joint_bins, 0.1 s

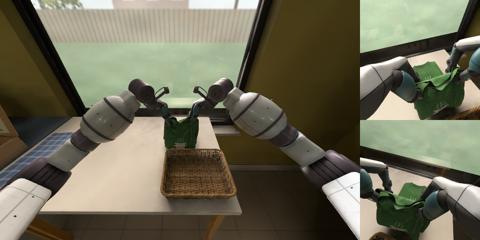R joints 89 36 -51 101 60 -81 58, 792 -64 182, -19 38 -91, 98 3 -19, 1, tips 22 43 155, 31 65 155, 6 63 156. L joints 85 33 -44 102 54 -87 60, 789 60 178, -18 -38 -91, -98 -3 20, 0, tips 19 -40 154, 31 -59 154, 5 -63 154. Torso joints 413. Base. Head 0 35. Camera 232 0 583, 82 0 -57, 0 -100 0

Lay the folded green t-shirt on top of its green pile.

129 125 128 119 132 127 123 0 128 128 128 128 128 128 128 128 128 130 125 127 118 131 127 124 0 128 128 128 128 128 128 128 128 128 128 128 128 128 128 128
